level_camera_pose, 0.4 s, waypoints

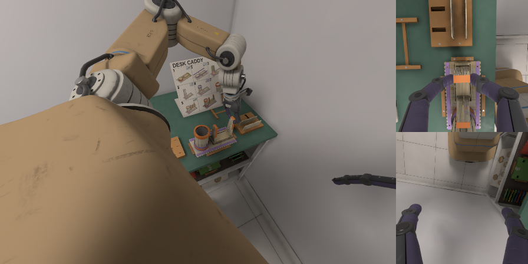R 374 318 38, 0 100 0, -51 0 86, 126, tips 0 -74 146, 0 74 147. L 160 452 430, 23 97 11, 41 0 -91, 21, tips 0 19 145, 0 -18 146. Base. Head 59 52. Camera 586, 0 79 61, 100 0 0
R593580259500600500449500586126t500500500i500500500 L540613357523597511541500409021t500500500i500500500 B500500500 E500500

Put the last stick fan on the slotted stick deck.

R593580260 L540614357523597510541500409006t500489496i500516494
